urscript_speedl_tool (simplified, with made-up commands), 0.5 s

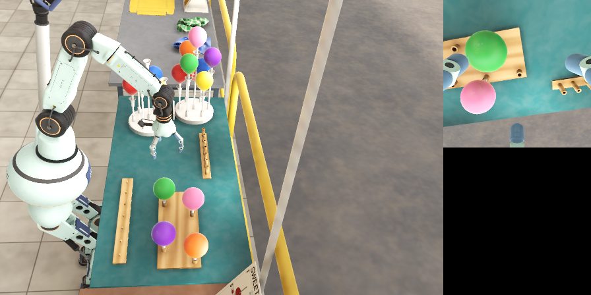R -139 1149 1321, 1 100 1, 56 -2 83, 110, tips 0 -63 147, 54 32 147, -54 31 146. Base. Camera 1435, 5 65 76, 100 -8 0

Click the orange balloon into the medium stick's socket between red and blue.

speedl(in_tool([-0.193, -0.123, 0.054, 0.01, 0.02, -0.07]), a=5)
rq_move(57)
set_thumb([0.000, 0.000, 0.000])
set_index([0.000, 0.000, 0.000])
set_middle([0.000, 0.000, 0.000])
set_base([0.000, 0.000, 0.000])
